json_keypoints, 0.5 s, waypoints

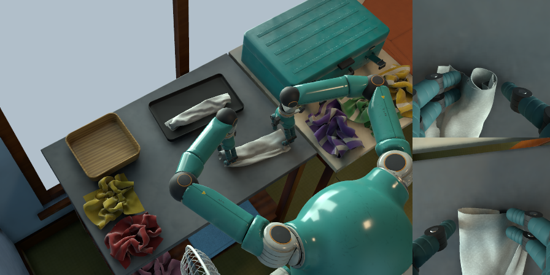R 497 -127 802, -2 1 -100, -100 2 2, 58, tips 0 -38 145, 12 37 146, -12 37 146. L 536 110 803, -2 0 -100, 100 -1 -2, 46, tips 0 32 146, 12 -31 146, -12 -31 147. Base. Camera -213 702 2466, 43 -29 -85, -53 -85 2
{"right": {"points": [499.9, -127.2, 921.8, 536.0, -127.3, 800.9, 458.5, -126.0, 802.7], "thumb": [0.0, -38.0, 145.2], "index": [11.5, 36.7, 146.4], "middle": [-11.5, 36.6, 146.3]}, "left": {"points": [539.1, 109.6, 923.0, 569.4, 109.1, 802.3, 503.5, 109.9, 803.8], "thumb": [0.0, 31.8, 145.7], "index": [11.5, -31.0, 146.2], "middle": [-11.5, -31.4, 147.1]}, "base": [0.0, 0.0, 0.000]}

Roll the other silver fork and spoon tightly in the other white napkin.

{"right": {"points": [500.0, -127.0, 913.8, 536.3, -127.0, 792.9, 458.3, -125.8, 794.7], "thumb": [0.0, -38.0, 145.0], "index": [11.5, 36.6, 146.6], "middle": [-11.5, 36.1, 146.3]}, "left": {"points": [539.4, 109.5, 914.2, 569.9, 108.9, 793.5, 503.5, 109.8, 795.0], "thumb": [0.0, 32.4, 144.9], "index": [11.5, -31.1, 146.2], "middle": [-11.5, -31.3, 147.2]}, "base": [-0.1, 0.0, 0.000]}
